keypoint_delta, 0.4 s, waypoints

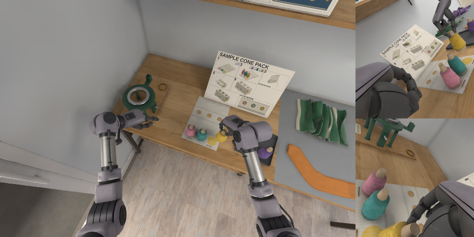R 239 744 327, 0 100 0, -46 0 89, 7, tips 14 32 124, 22 63 125, 5 44 63, -12 43 56, -28 40 51. L -157 714 347, 26 95 16, -81 31 -50, 0, tips 33 -78 95, 26 -110 121, 5 -40 64, -11 -38 59, -27 -36 55. Base. Camera 892, 0 88 47, 100 0 0

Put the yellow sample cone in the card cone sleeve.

R465540507497499504505500493t502511497i499490497m500500500r500500500l500500500 L501500500t500500500m500500500r500500500l500501500
